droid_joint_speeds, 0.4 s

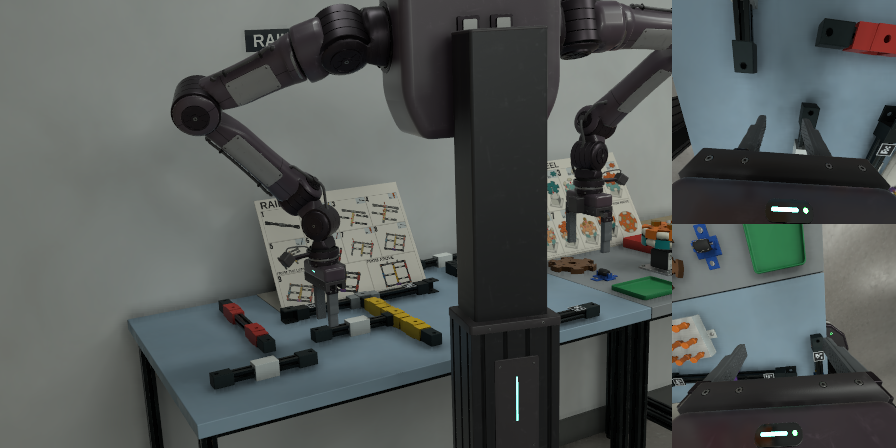R joints 75 83 -119 111 -49 -16 13, 298 -388 151, 0 0 -100, -99 -17 0, 110. L joints 46 65 -110 113 -35 -37 47, 220 260 70, 0 0 -100, 97 26 0, 50. Torso joints 901. Base. Camera -1293 496 602, 96 -17 -21, -19 -98 -6

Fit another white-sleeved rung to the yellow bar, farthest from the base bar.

[0.00, 0.00, 0.00, 0.00, 0.00, 0.00, 0.00, 0.00, -0.22, 0.60, -0.22, 0.02, 0.68, 0.27, -0.72, 0.54, 0.001, 0.000, 0.000, 0.000]
